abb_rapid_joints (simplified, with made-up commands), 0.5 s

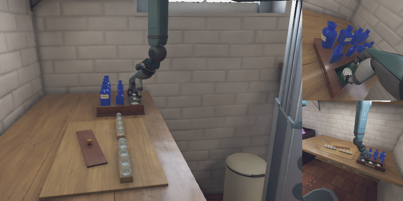R joints 23 85 94 -34 16, 525 -173 858, 5 16 -99, 81 -58 -5, 21, tips 15 22 125, 15 72 125, 7 43 74. Torso joints 947. Camera 145 840 1159, 28 -92 -28, -96 -29 0
MoveAbsJ [23.1,85.4,93.7,-34.4,15.9], v10, fine, tool0;
g_MoveTo 21.1;
Set_thumb [15.0,21.7,124.7];
Set_index [15.1,72.0,125.5];
Set_middle [6.6,43.5,74.2];
Set_torso [947.0];

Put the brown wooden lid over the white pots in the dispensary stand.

MoveAbsJ [22.9,83.4,96.0,-34.6,16.1], v20, fine, tool0;
g_MoveTo 13.5;
Set_thumb [16.0,27.7,123.7];
Set_index [16.1,66.0,124.5];
Set_middle [6.6,43.5,71.2];
